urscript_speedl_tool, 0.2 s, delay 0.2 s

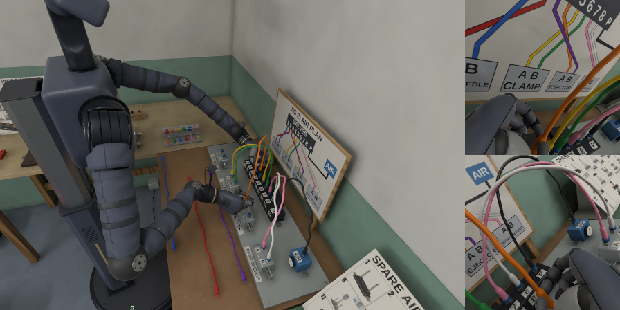R 93 728 642, 67 44 60, 67 0 -75, 0, tips 18 35 106, 19 55 108, 6 45 63, -10 43 56, -22 42 51. L 159 717 800, 7 46 -88, -100 0 -8, 0, tips 18 -35 105, 19 -56 108, 7 -45 62, -10 -43 56, -22 -42 51. Base. Camera 843, 3 63 78, 100 -4 0

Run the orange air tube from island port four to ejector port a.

speedl(in_tool([0.000, 0.000, 0.000, 0.00, 0.00, 0.00]), a=5) # right
rq_move(254) # right
set_thumb([0.000, 0.000, 0.000]) # right
set_index([0.000, 0.000, 0.000]) # right
set_middle([0.000, 0.000, 0.000]) # right
set_ring([0.000, 0.000, 0.000]) # right
set_little([0.000, 0.000, 0.000]) # right
speedl(in_tool([-0.001, -0.001, 0.003, 0.00, 0.00, 0.00]), a=5) # left
rq_move(253) # left
set_thumb([-0.002, 0.010, 0.005]) # left
set_index([-0.002, -0.010, 0.005]) # left
set_middle([0.000, 0.000, 0.000]) # left
set_ring([0.000, 0.000, 0.000]) # left
set_little([-0.001, -0.005, -0.001]) # left
set_base([0.000, 0.000, 0.00])
